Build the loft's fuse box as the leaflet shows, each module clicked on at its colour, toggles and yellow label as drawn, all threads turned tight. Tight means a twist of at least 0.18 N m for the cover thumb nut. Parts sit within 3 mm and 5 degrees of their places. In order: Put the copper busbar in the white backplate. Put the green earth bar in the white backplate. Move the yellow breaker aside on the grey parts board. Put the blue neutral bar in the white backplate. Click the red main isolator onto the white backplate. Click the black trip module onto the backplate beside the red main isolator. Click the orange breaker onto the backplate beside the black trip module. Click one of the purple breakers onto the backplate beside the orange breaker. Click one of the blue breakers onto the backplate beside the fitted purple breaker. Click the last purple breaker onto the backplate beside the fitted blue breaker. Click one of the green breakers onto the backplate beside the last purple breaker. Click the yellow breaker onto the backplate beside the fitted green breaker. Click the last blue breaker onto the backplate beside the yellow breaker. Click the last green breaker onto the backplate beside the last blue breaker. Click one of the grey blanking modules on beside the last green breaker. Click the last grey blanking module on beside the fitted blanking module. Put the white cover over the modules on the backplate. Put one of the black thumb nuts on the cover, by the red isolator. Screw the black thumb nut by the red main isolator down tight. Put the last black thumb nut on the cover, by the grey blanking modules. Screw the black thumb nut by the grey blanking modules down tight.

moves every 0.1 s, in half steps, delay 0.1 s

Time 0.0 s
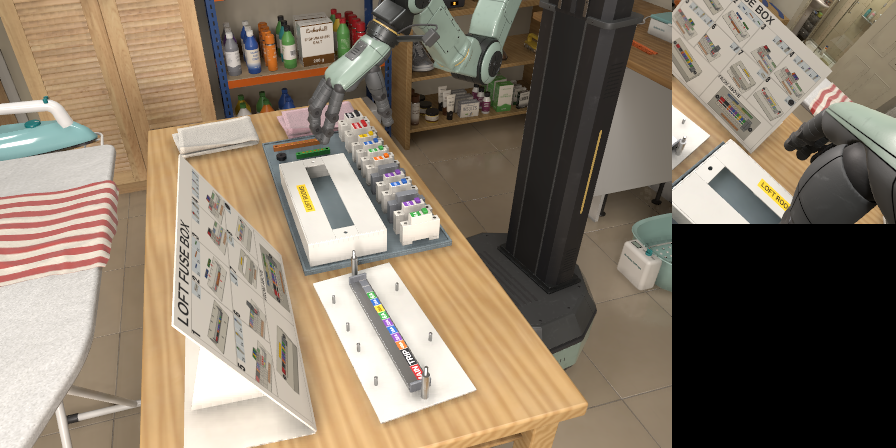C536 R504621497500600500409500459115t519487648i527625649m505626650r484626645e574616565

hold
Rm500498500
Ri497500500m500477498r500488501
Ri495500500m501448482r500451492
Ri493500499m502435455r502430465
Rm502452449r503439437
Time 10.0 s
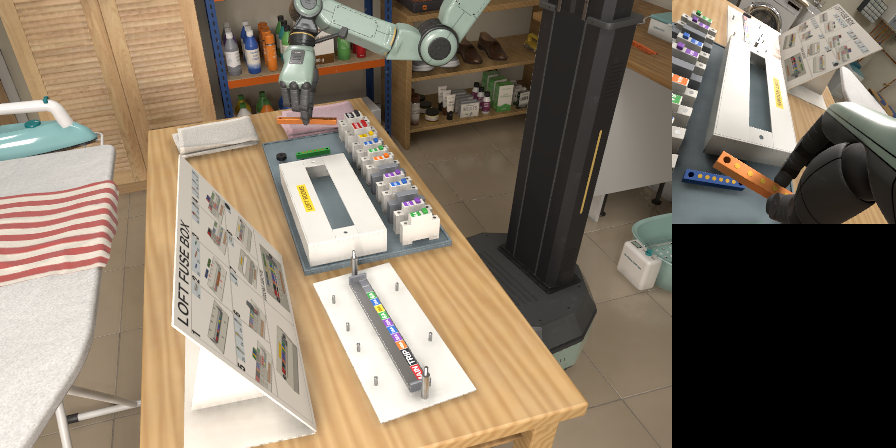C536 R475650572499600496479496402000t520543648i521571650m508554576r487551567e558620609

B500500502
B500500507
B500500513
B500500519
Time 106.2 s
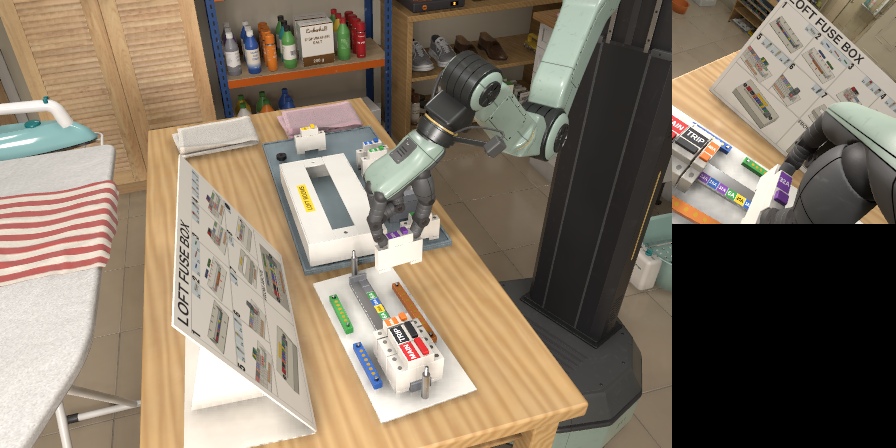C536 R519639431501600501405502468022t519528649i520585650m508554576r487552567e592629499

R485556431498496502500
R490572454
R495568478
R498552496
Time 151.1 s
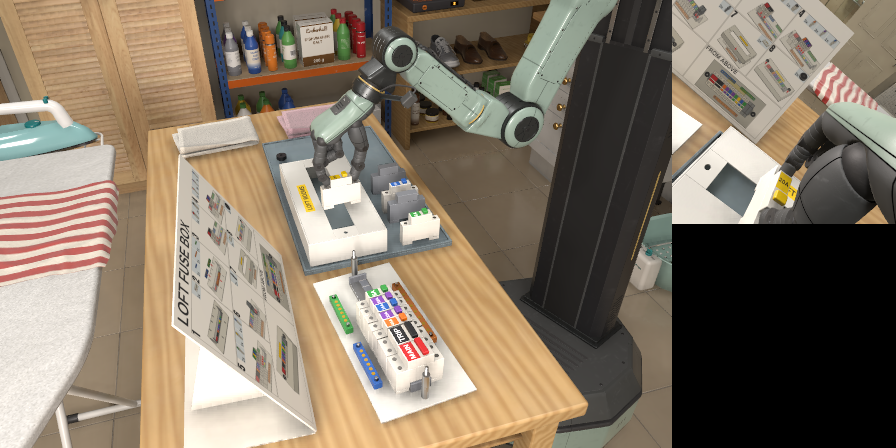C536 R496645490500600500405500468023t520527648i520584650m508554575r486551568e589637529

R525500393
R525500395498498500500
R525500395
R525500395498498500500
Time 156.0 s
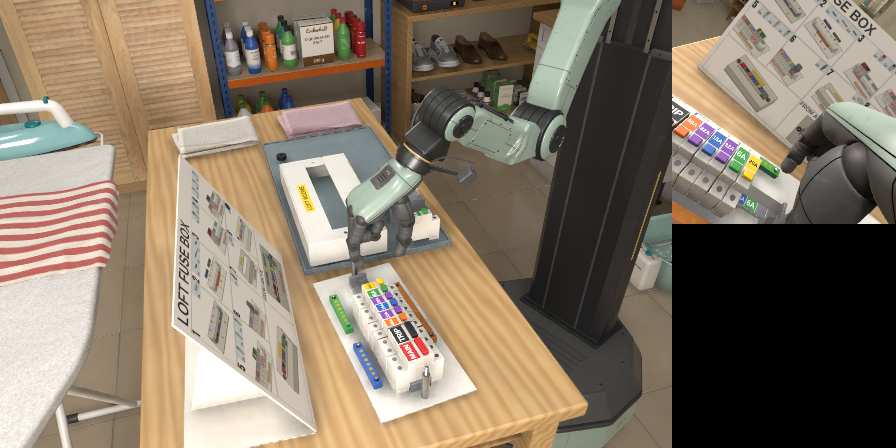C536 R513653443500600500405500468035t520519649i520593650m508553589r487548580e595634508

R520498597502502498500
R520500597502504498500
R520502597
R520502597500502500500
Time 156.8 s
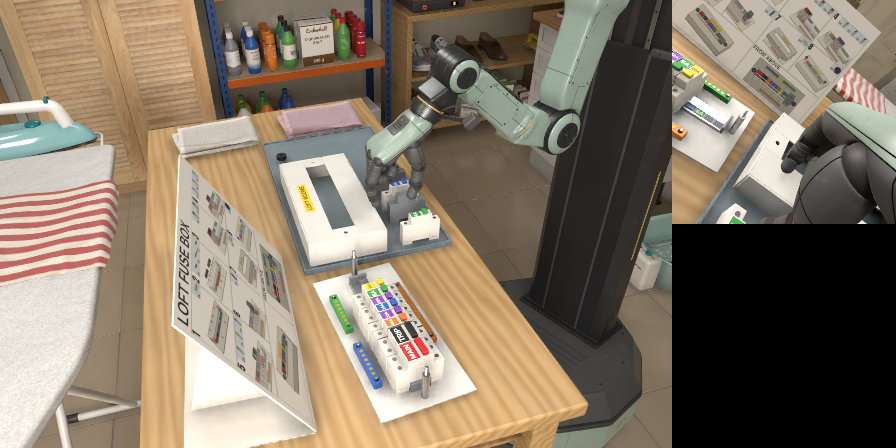C536 R522652485500600500404500472035t520519649i520593650m508553590r487548580e610644531

R520502595500502500500
R520502591
R515506573502502500500
R510510552502502500500
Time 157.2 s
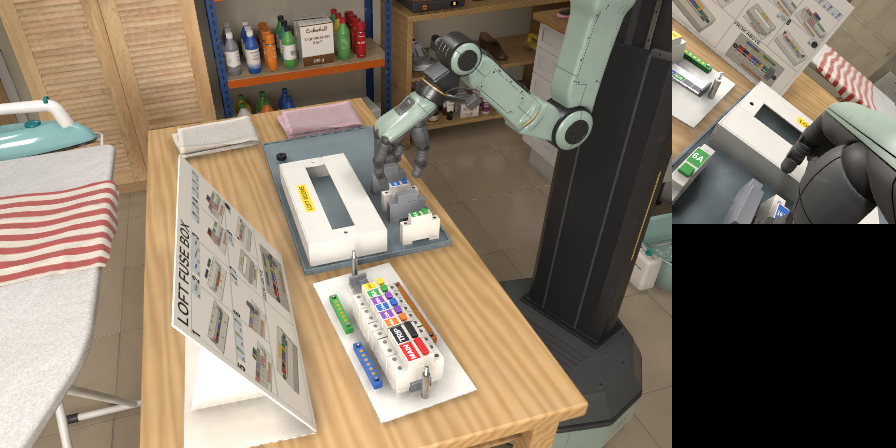C536 R527653506499600499404499473035t520519649i520593650m508553590r487548580e620646539

R505508526
R502504508
hold
hold
R498520500500504500500
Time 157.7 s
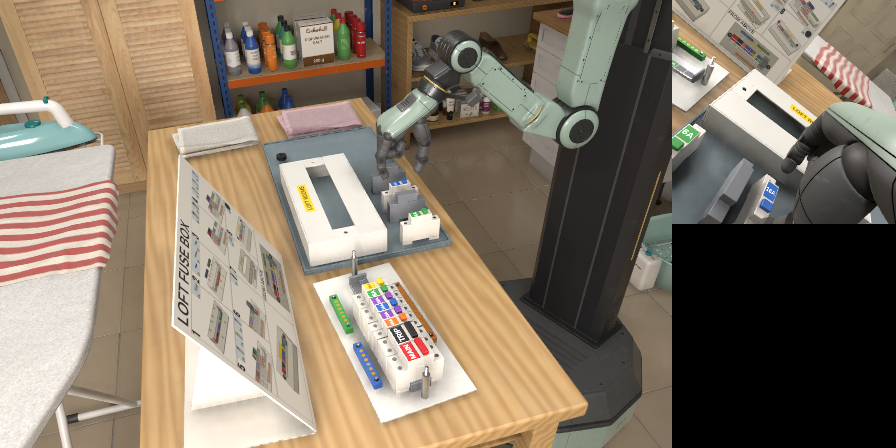C536 R528654511499600500404499473035t520519649i520593650m508553590r487548580e624646541

R496538502
R498540500500502500500
R500532500
R500518500
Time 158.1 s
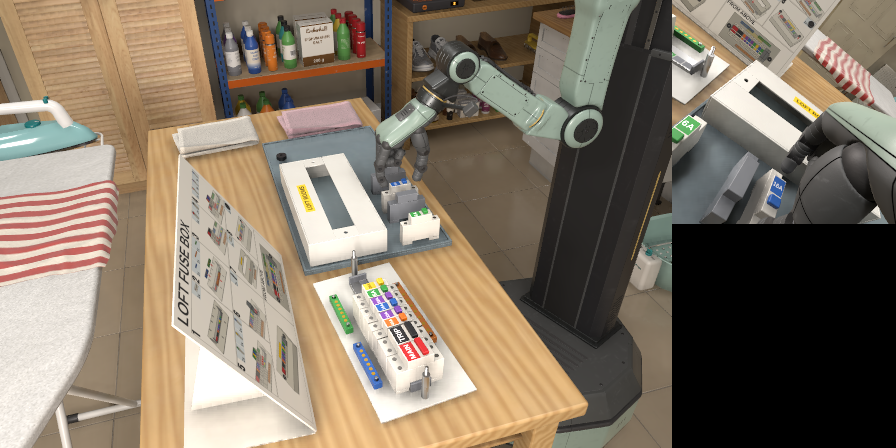C536 R527660511500600500403500475035t520519649i520593650m508553590r487548580e627646542

hold
hold
Rt500502500i500498500
Rt500505500i500495500
Rt500509500i500492500
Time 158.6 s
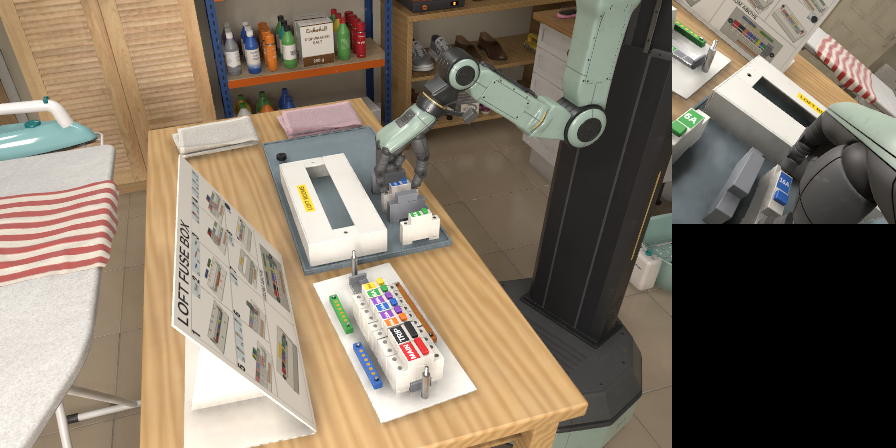C536 R527662511500600500403500475035t520519649i520593650m508553590r487548580e629646542

Rt499510500i500490500
Rt500508499i500492499m500500499r500500499
Rt501519495i502480495m500500496r500500497
Rt503532490i505468490r500500496
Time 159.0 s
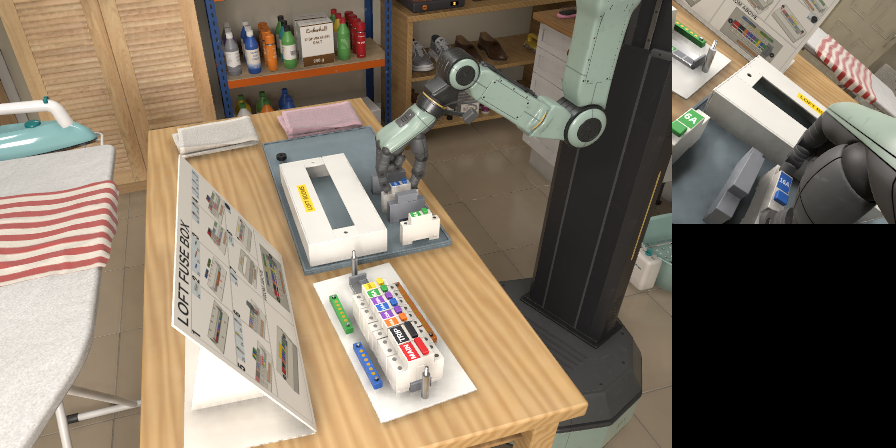C536 R527662511500600500403500475024t520526649i520586650m508553589r487548580e629646542

Rt504535488i506466488m500500496
Rt503536488i506464487m500500496r500500496
Rm500500496
Rm500500496r500500497
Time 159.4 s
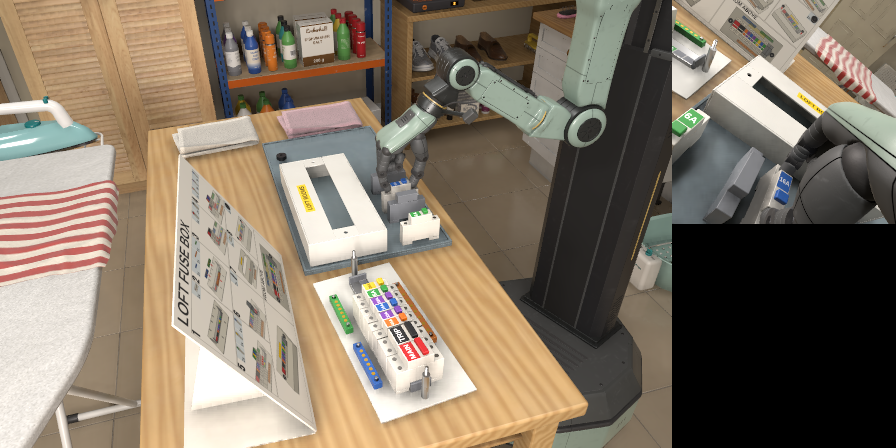C536 R527663511500600500403500475022t520528648i520585650m508553584r487548575e629646542

Ri506465488m500500496r500501497
Rt503533490i506467489m500500496r500501497
R500494500t502531491i505469490m500500497r500501497
R500470500t503529491m500501497r500501497
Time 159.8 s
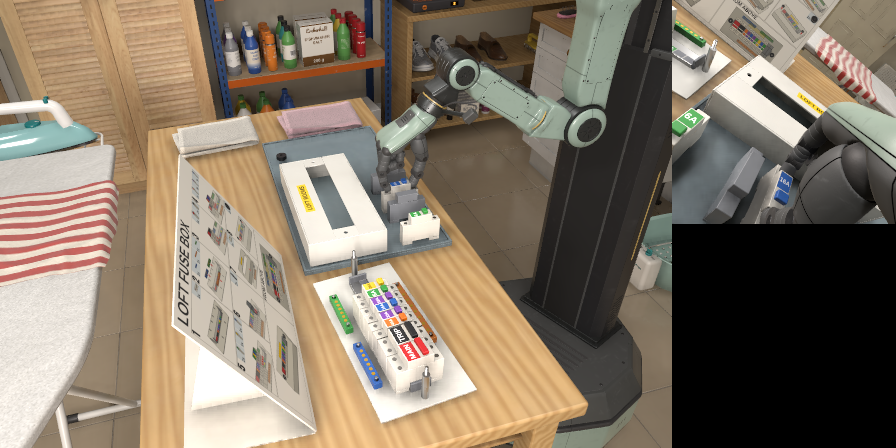C536 R527663511500600500403500475022t520528648i520585650m508553579r487549571e629646542

R500440500t502528492i504471491
R500412498i505472492m500501498r500501498
R498400490t502527492r500502499
R488418458
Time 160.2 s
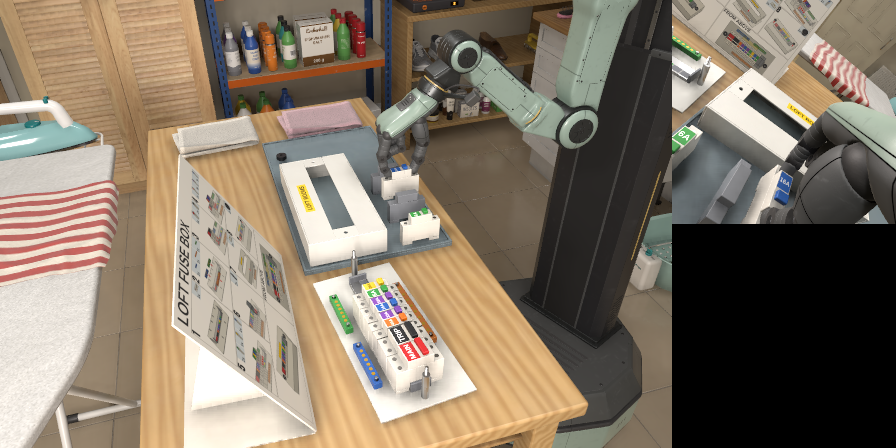C536 R527651511499600500403499476022t520528648i520585650m508554576r487550568e622646540

R479444425502498498500
R474470403502496498500t503528492i503471491
R473488395500494498500t503529492i503470491
R473496393
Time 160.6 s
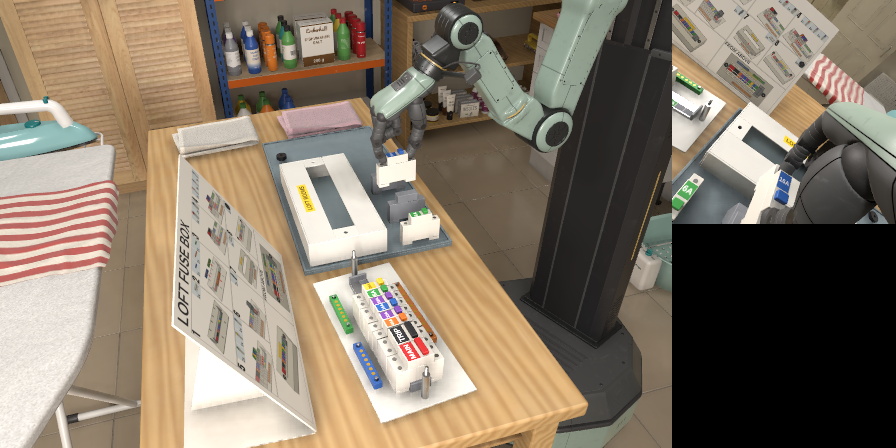C536 R523638497500600501403500474022t519528648i521585650m508554576r487552567e606643532

R473498395498496500500
R471500395498496502500
R471500393498494502500
R471502393
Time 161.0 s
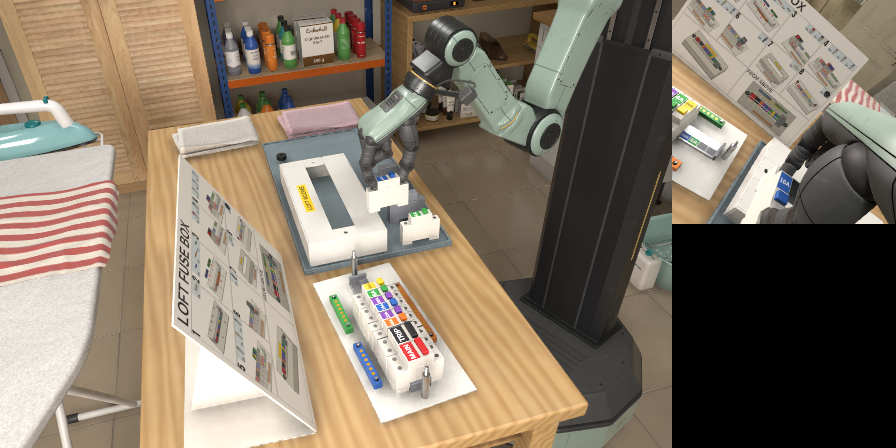C536 R517638474501600501404501471023t519528649i520585650m508554575r487552567e597639521

R471508395498496502500
R471518399498496502500
R474532403498496500500
R480556419498496500500
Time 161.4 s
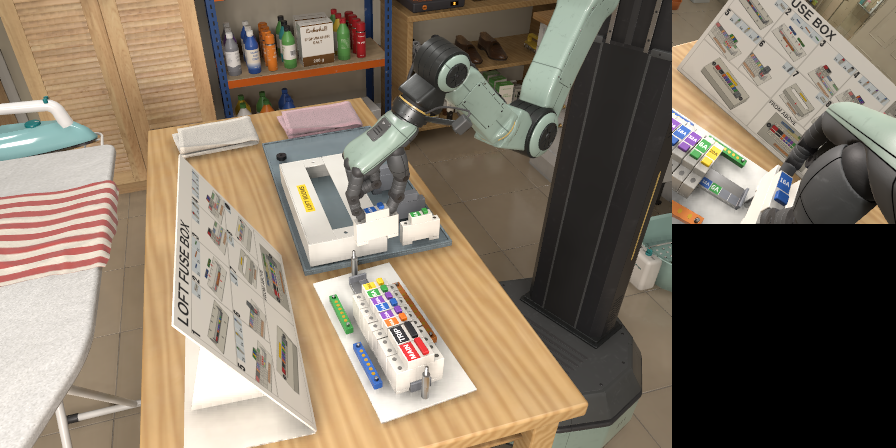C536 R511640451500600501405501468023t519528649i520585650m508554575r487552567e590633509

R487574439
R494572466
R499556488
R502532500
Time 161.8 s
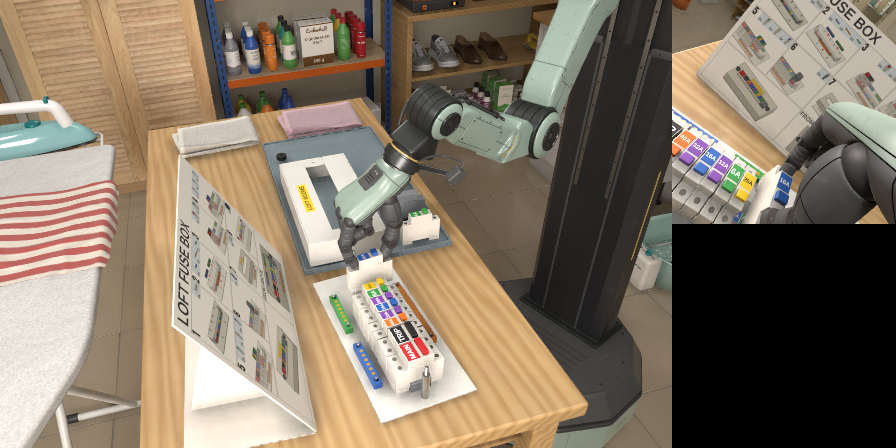C536 R508653437501600502406502466023t519528649i520585650m508554575r487552568e590631505

hold
R500502502498500502500
R500500500
R500500500
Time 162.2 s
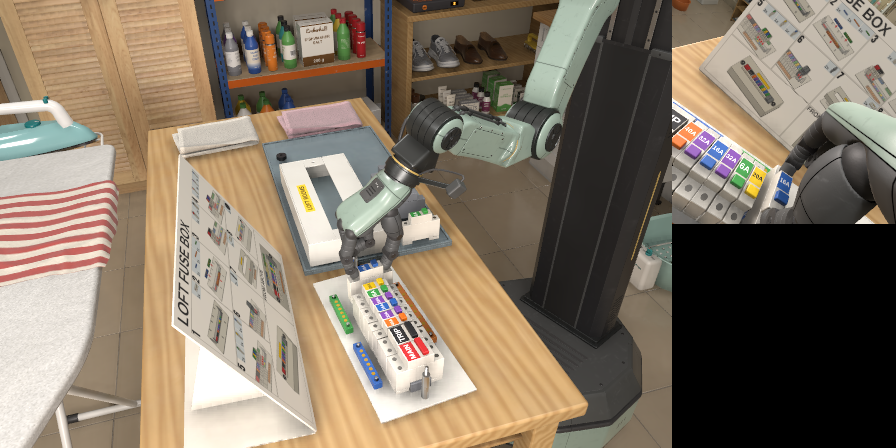C536 R508657436500600500406500466023t519528649i520585650m508554575r487552567e592632506

R502502496498498502500
R504506492
R504510492
R502514494
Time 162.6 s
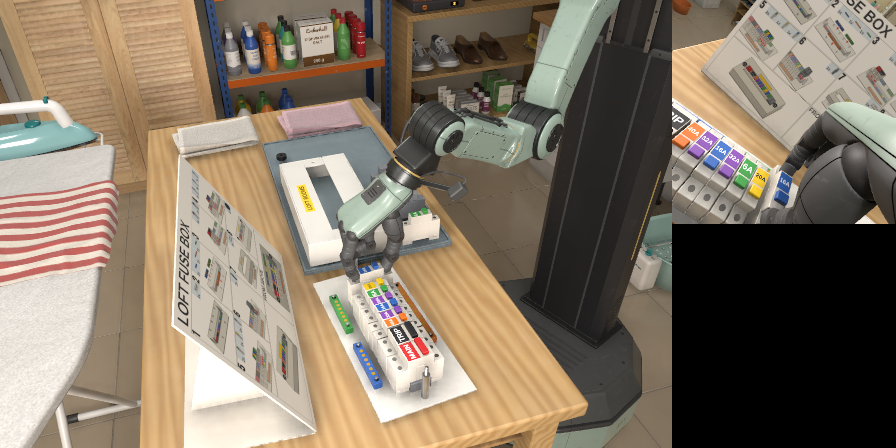C536 R508658435499600500406499465023t519528649i520585650m508554575r487552567e593633507

R500516498
R500516500
R500516502
R500520502
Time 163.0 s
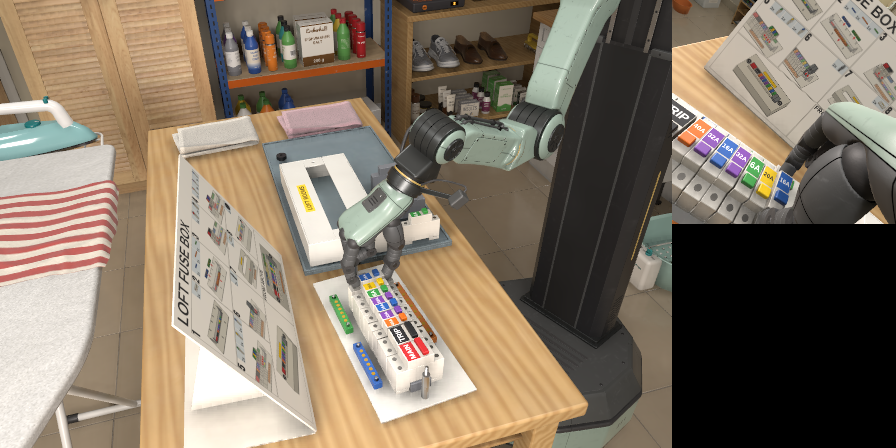C536 R508661435499600500406499466023t520528649i520585650m508554575r487552567e593633507

R500522502500500500500
R500524502t503531491i505469490
R500524502t503532490i505468489
R500520502t503533490i505467489
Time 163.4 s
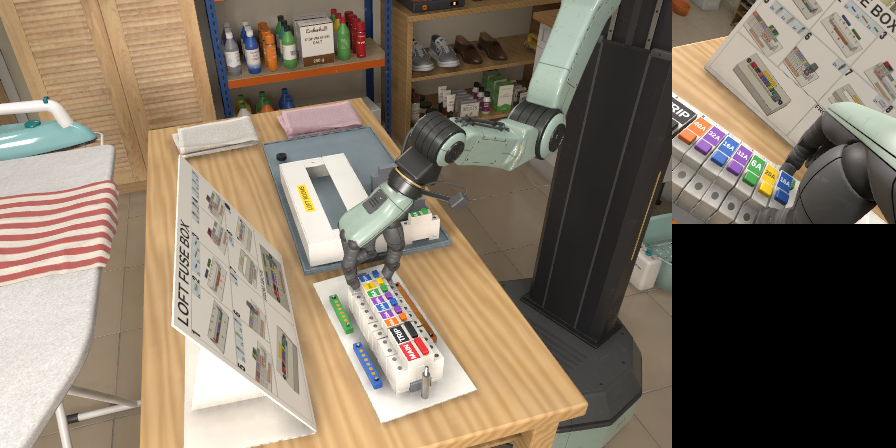C536 R508662435498600499406498466022t520528648i520585650m508554575r487552568e594633507

R500504502i506467489
R502492502t503535488i506466488
R502490500t503535489
R502492500
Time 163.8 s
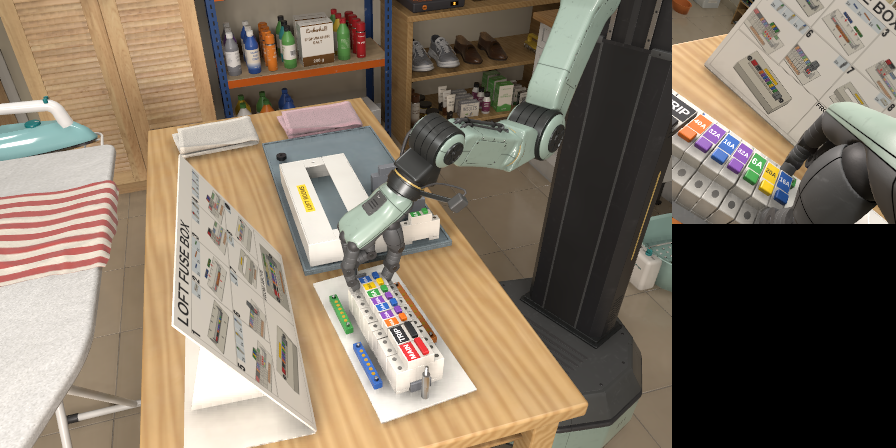C536 R508663435499600499406499466022t520528649i520585650m508554575r487552567e594633507

Rt503534489
Rt502532490i505468490
Rt502524494i504476494
R500496500t500508499i501492499
R500498500t500499500i500501500
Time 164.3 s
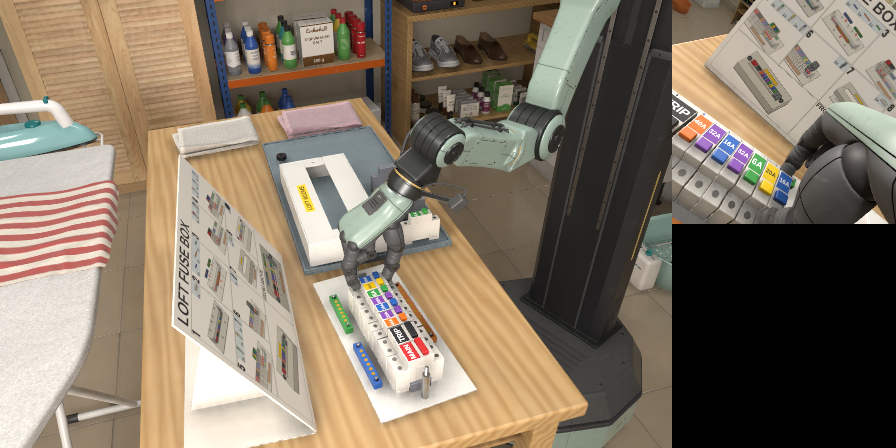C536 R508663435499600499406499466023t520528649i520585650m508554575r487552567e594633507

hold
hold
Rt500500499i500500499
Rt500498500i500502500
Rt500493500i500507500m500499504r500499503
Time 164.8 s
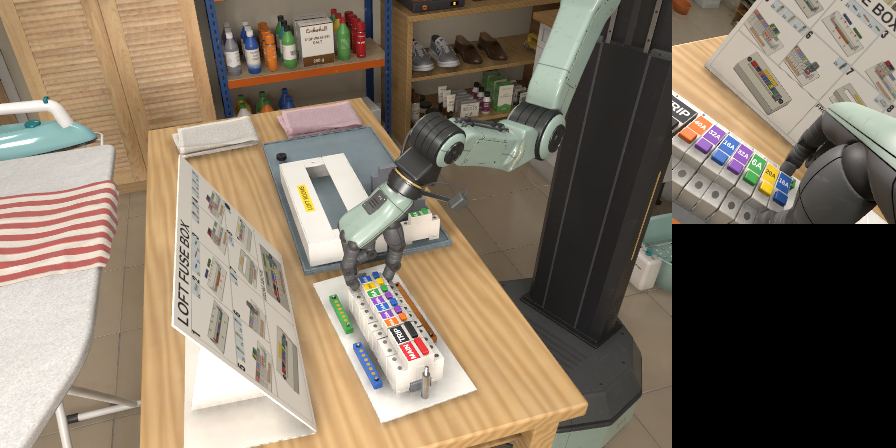C536 R508663435499600499406498465027t520525649i520587650m508554575r487552567e594633507

Rt500491500i500509500m500498508r500499506
Rt500495500i500505500m500498509r500499506
R502498502i500501500m500499508r500499507
R504474508t500501500i500498500m499500506r500499506
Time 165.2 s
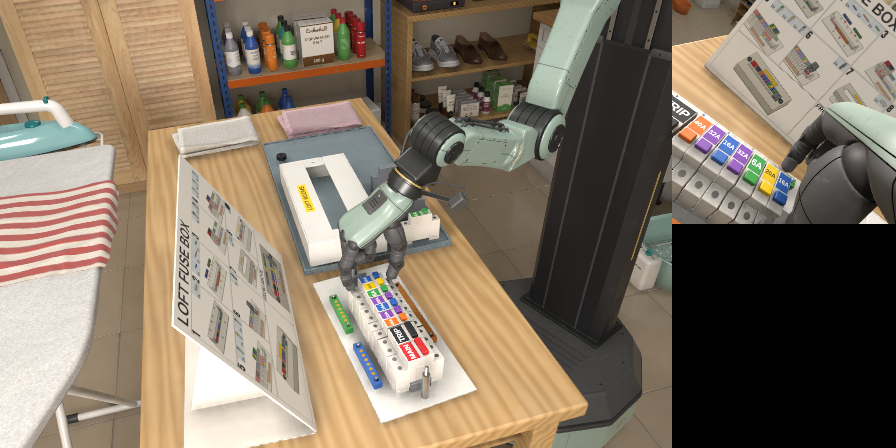C536 R508662435499600499406499465037t520518649i520595650m508552584r487551573e594633507

R511452520r500498505
R526452547500502500500t499501500m500501503
R543468576502504498500
R552484592502506498500
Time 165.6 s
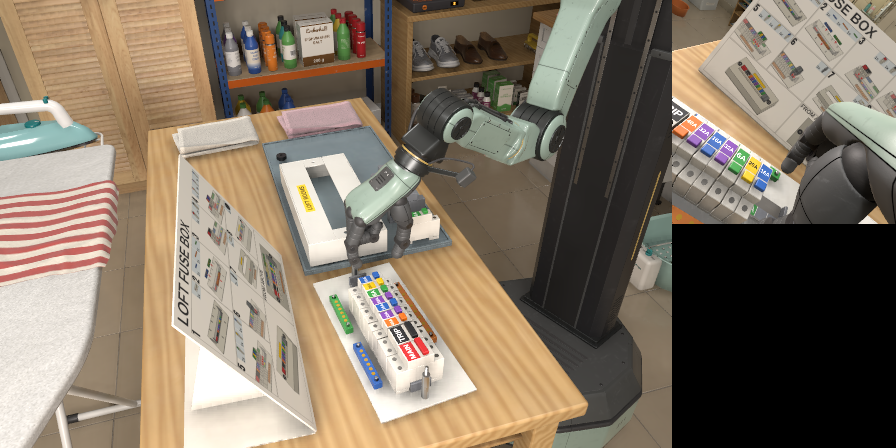C536 R512654442498600499406498467035t520519649i520593650m508552589r487548579e595635509

R552496596
R552502596502504498500
R552502594502506498500
R552502594502506498500
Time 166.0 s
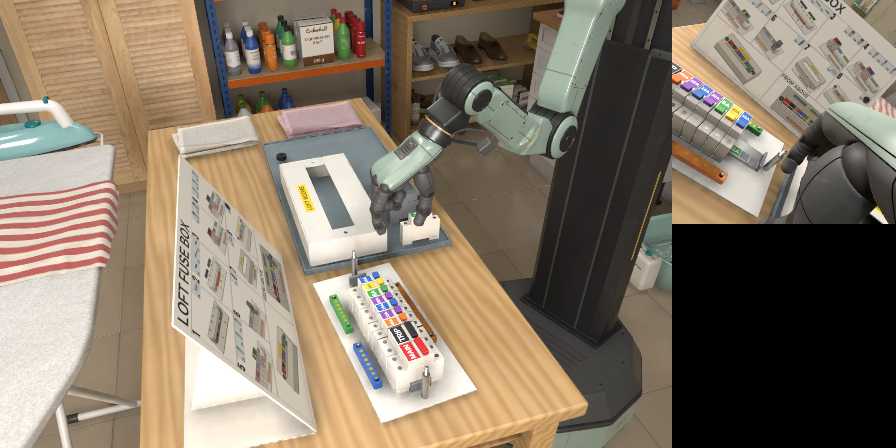C536 R524652463499600499405498470035t519519649i520593650m508553590r487548579e606641522

R548502590502504498500
R539508572502504498500
R526512549
R513510523
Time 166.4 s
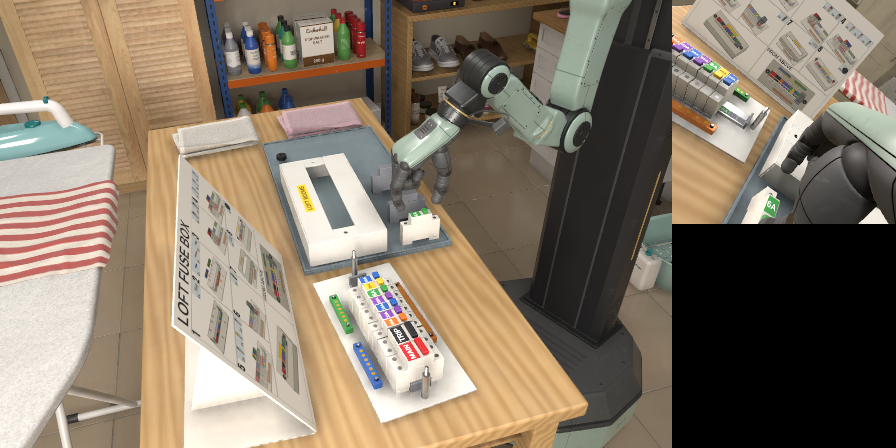C536 R534653480499600499404499473035t519519649i520593650m508553590r487548579e618645534

hold
hold
R500500500
R500502502
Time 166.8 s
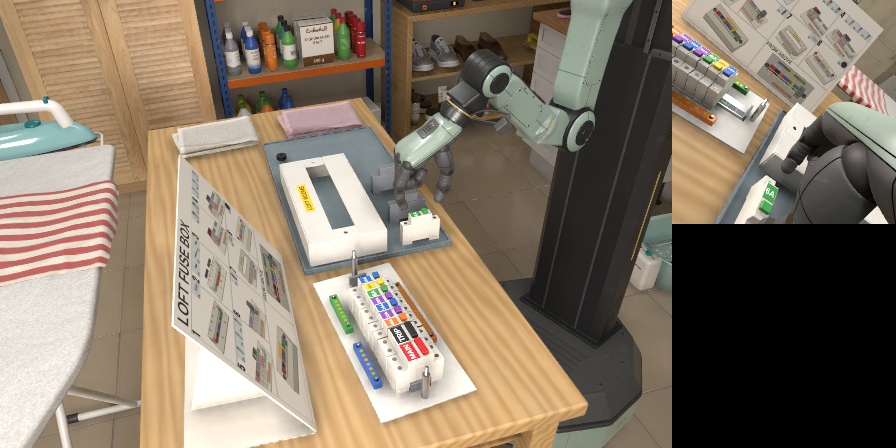C536 R535654482499600500404499473035t519519649i520593650m508553590r487548579e621646536

R500518502500502498500
R500536502
R500540502502502500500
R500532500
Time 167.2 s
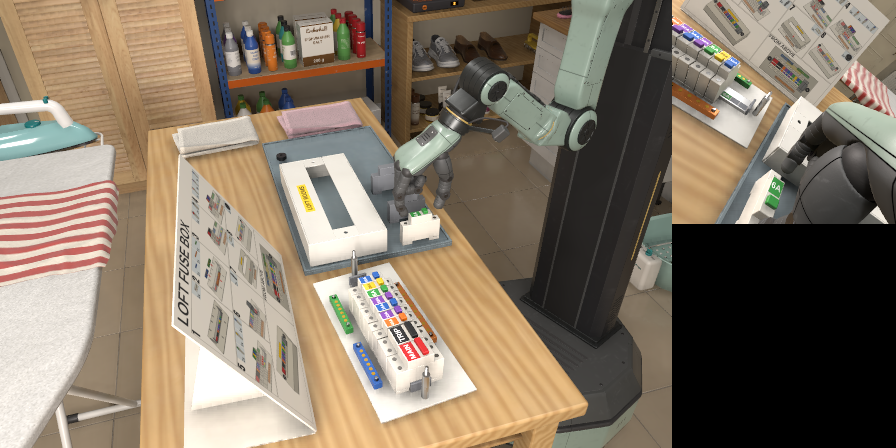C536 R535659482501600500403501474035t519519649i520593650m508553590r487548579e622646537

R500516498
R502506500
hold
Rt500501500i499499500
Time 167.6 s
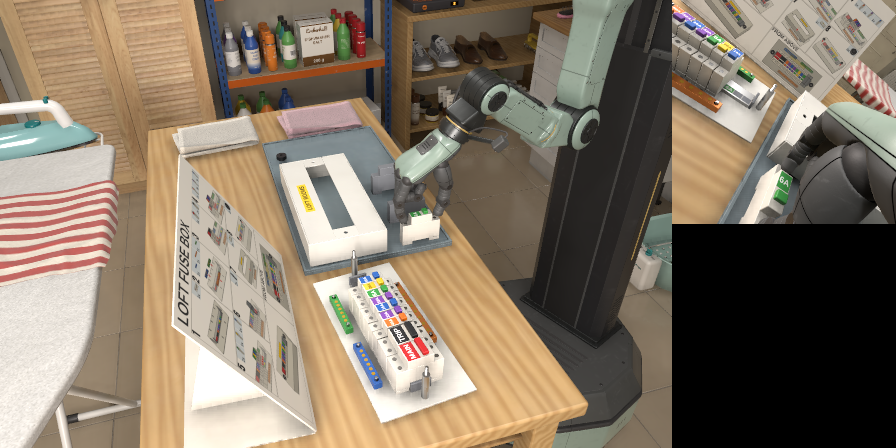C536 R535663482500600501403500475035t519519649i520593650m508553590r487548579e624646539

Rt500505500i499495500
Rt500508500i500492500
Rt500511500i501490500
Rt500508499i501492499m500500499
Rt502518496i503482496m500500496r500500497
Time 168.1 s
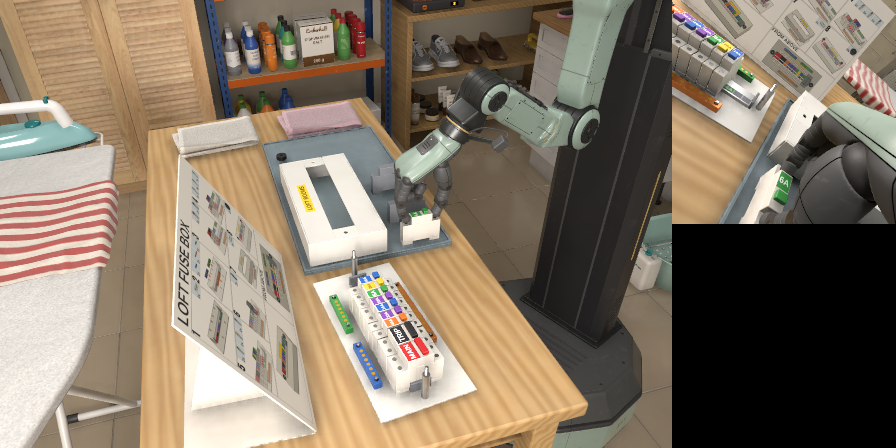C536 R535663482500600501403500475025t519526649i520587650m508553590r487548579e624646539

Rt503530490i505470490r500500496
Rt503533489i505467489m500500496
Rt503535489i505464488m500500496r500500497
Ri506465488m500500496r500500497
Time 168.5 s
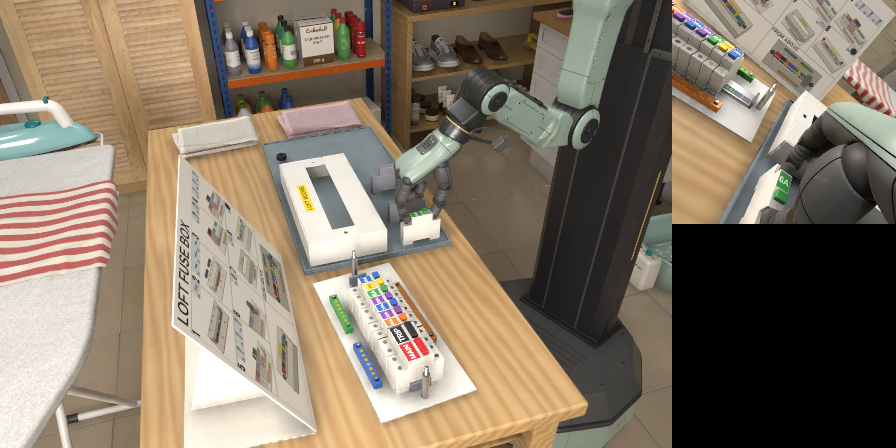C536 R535663482500600501403500475022t520528648i520585650m508553586r487548576e624646539

Rm500500496r500500497
Rm500500496r500501497
Rm500500496r500501497
R500496498
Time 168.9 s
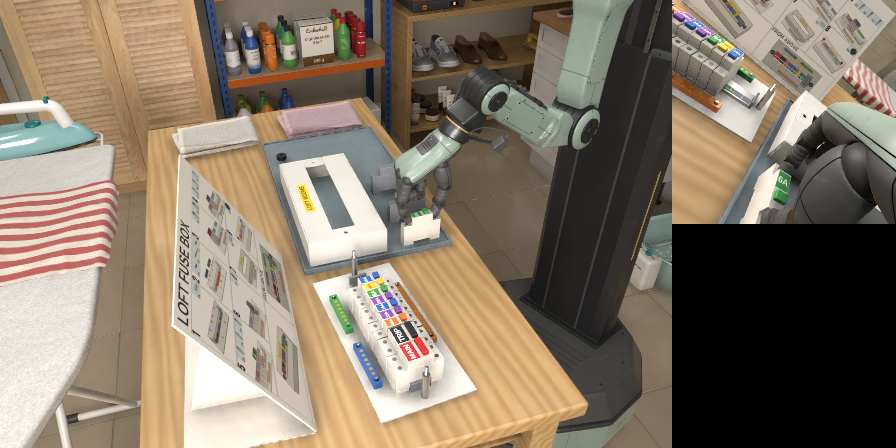C536 R535663482500600501403500475022t519528648i522584650m508553581r487549572e624646539

R497474486t505535489m500501497r500501497
R495454470500498500500
R489454440500496500500
R480466413500496500500t506535489m500500499r500502499
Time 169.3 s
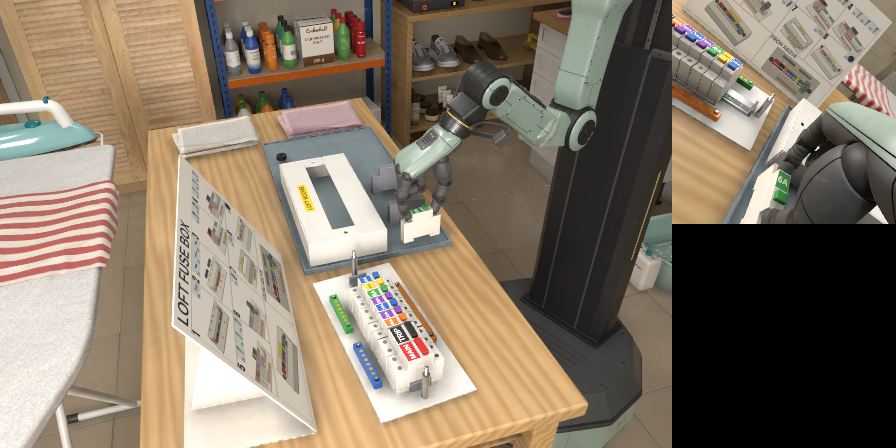C536 R535659480500600500403500474022t518528648i523584650m508554577r487550569e620646536

R466480403500494498500
R454490406
R442496415498494500500
R430500421498494502500
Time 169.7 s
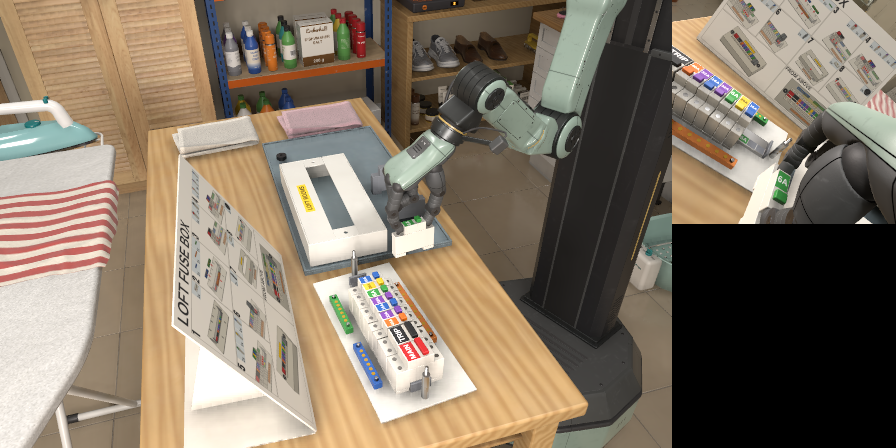C536 R527653459501600501404501471022t520528648i523584650m508554576r487552568e607642522

R421502433498494502500
R419508444t506535488
R436520461498496500500
R463528478
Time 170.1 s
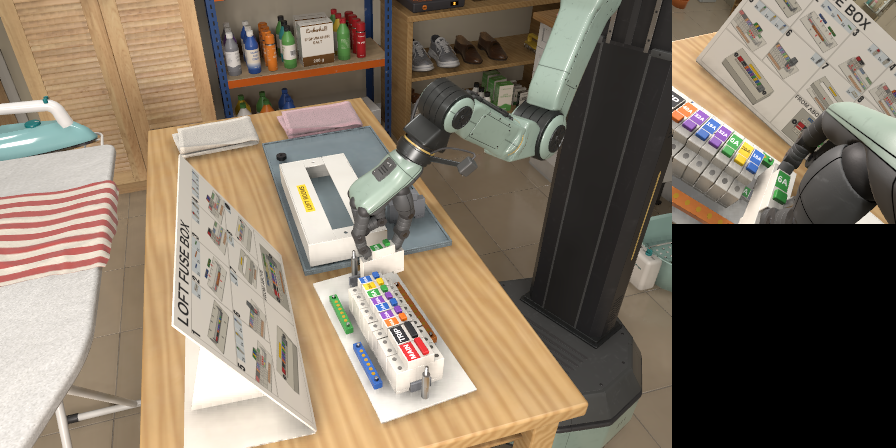C536 R511654444501600501406501467022t520528648i523584650m508554576r487552568e594634510

R486518491
R496504498
hold
R500502502498500502500
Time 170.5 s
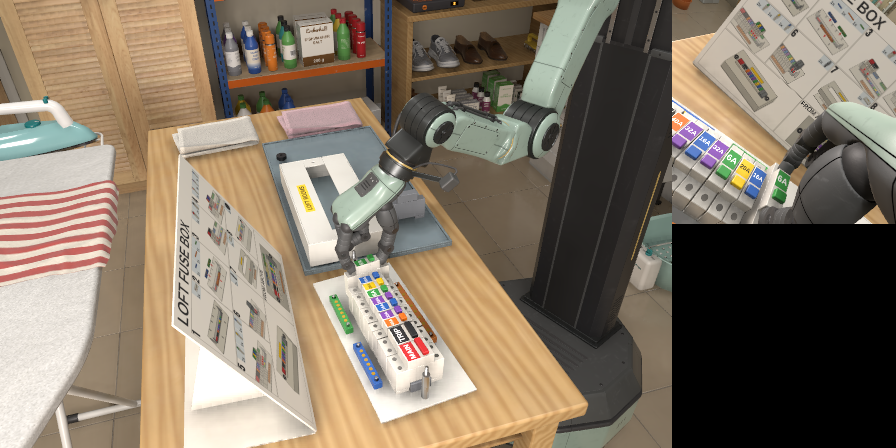C536 R506657440501600501406501465022t521528648i523585650m508554576r487552568e591633508

hold
hold
R502502498502504500500
R504504494504506500500
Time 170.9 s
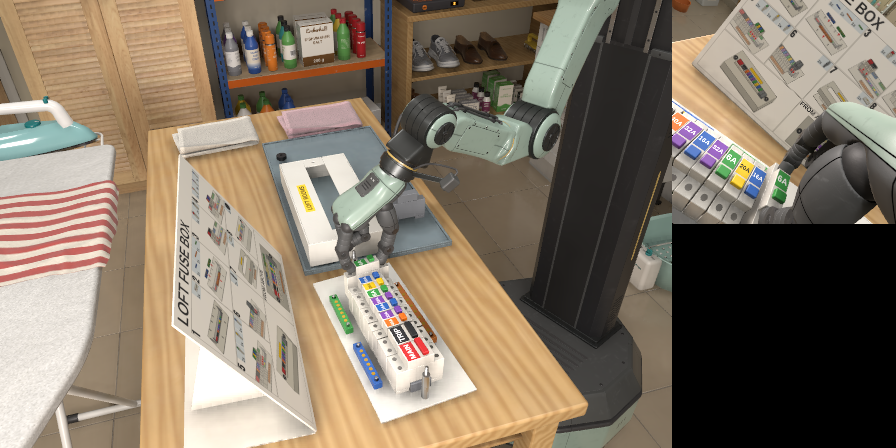C536 R506658441500600500406500465022t521528648i523585650m508554576r487552568e592633509

R504508494502504500500
R502514496
R500516500
R500516500
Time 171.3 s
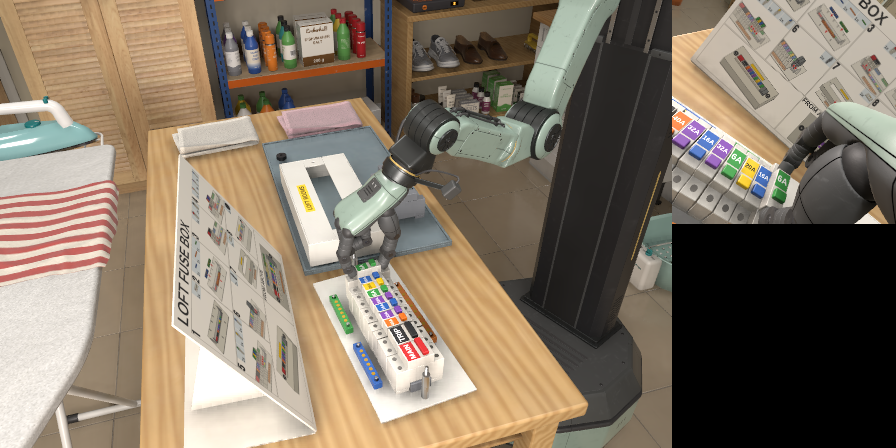C536 R507660440500600501405501468022t521528648i523585650m508554576r487552568e592633508

R500518500
R502520502
R502520502
R502522502
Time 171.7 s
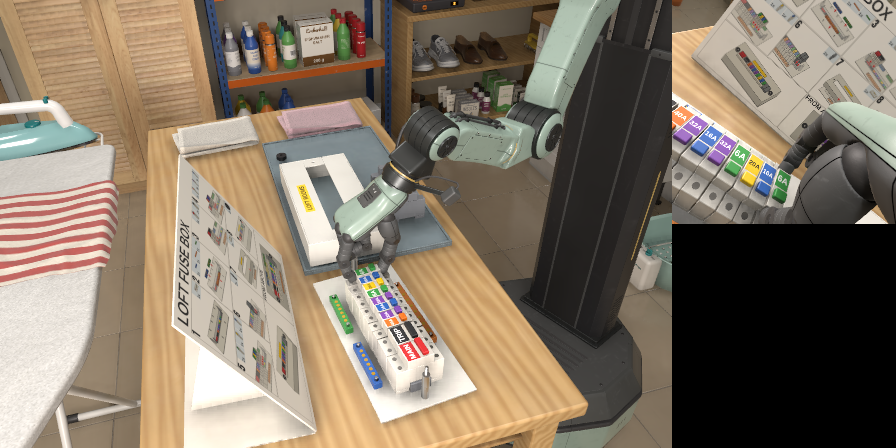C536 R506662440500600501405500468022t521528648i522585650m508554576r487552568e593633508

hold
Rt506535489
R502502502
R502490502
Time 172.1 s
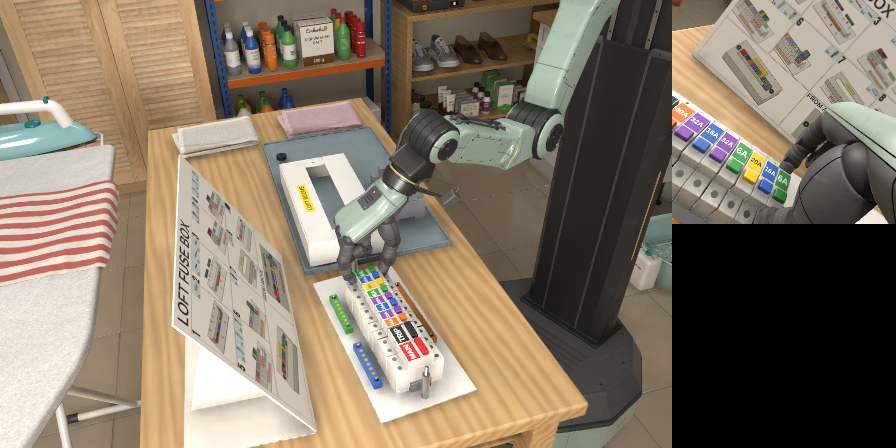C536 R507663440500600501405500468022t521528648i522585650m508554576r487552568e593634509

R500490502
R502490502
Rt505534489i502467488
hold
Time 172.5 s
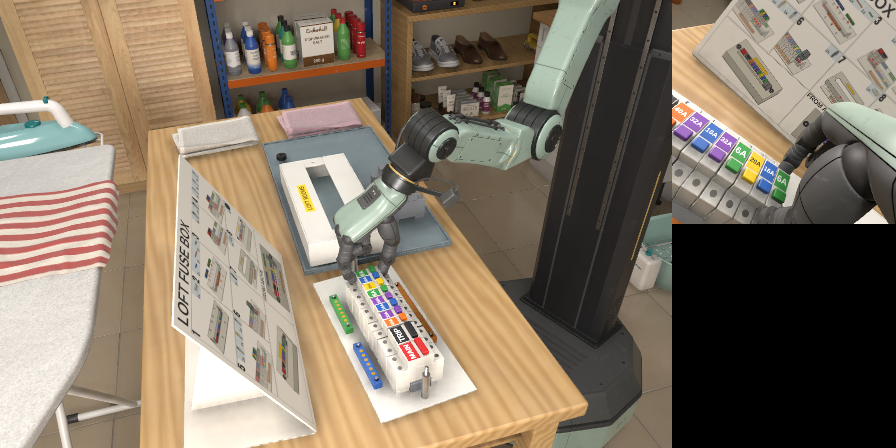C536 R507663440500600502405501468022t522528649i523585650m508554576r487552568e593634509

Rt504525493i502475493
R500494502t503509499i503491499
R500496502t502500500i502500500
R502498502t502500500i502501500
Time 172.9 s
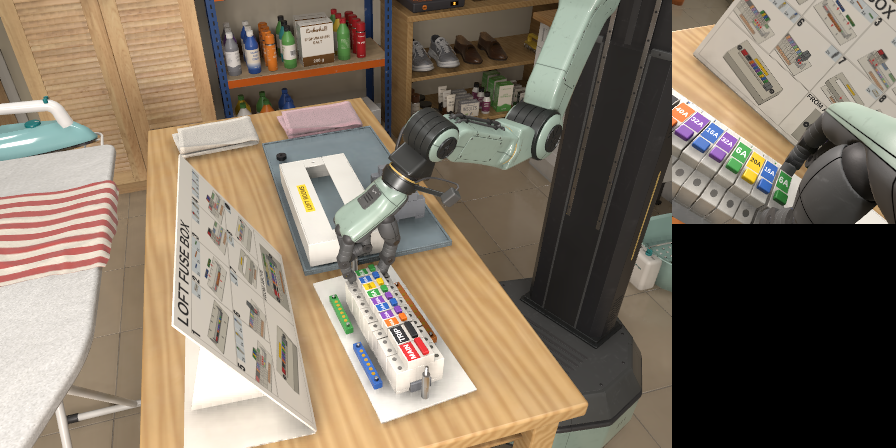C536 R507663440500600501405501468023t520528649i520585650m508554576r487552568e593634509

Rt501500500i501501500
Rt501500500i501500500
Rt501498500i501502500
Rt500492499i500507500m500499504r500498503
Rt498491500i498509500m500499507r500499506
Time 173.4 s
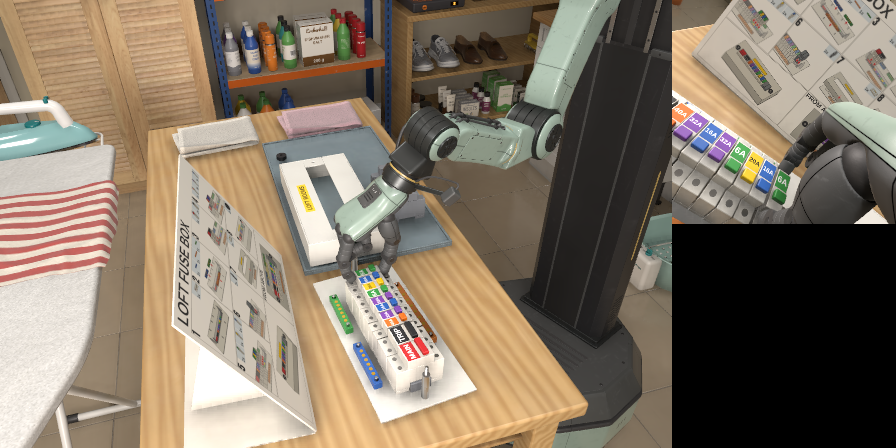C536 R507662440500600501405501468026t522525649i522588650m508554576r487552568e593634509

R500500500t498495500i497505500m500500507r500499506
R498494504i498501500m499500507r500499507
R493478516t499501500i499498500m499500507r500498505
R488466537500502500500r500498505
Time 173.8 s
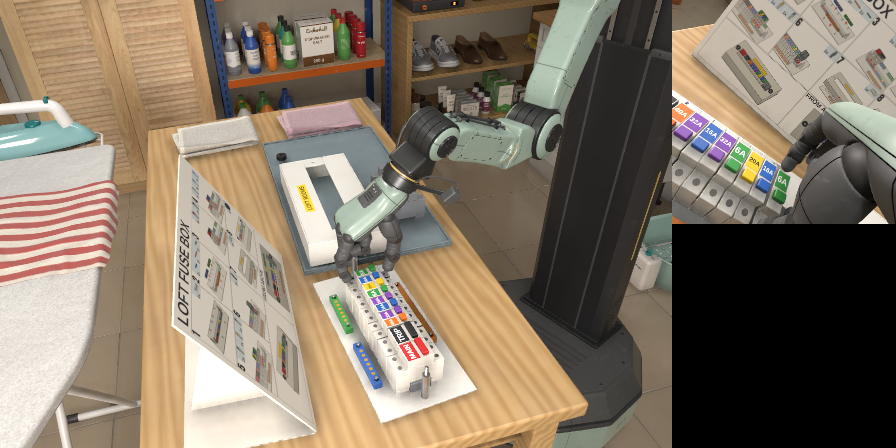C536 R507662440500600501405501468037t520518649i520595650m508553584r487550574e593633509

R481470565
R478482587500502500500m500500501
R484490597500504500500
R494494598m500500501
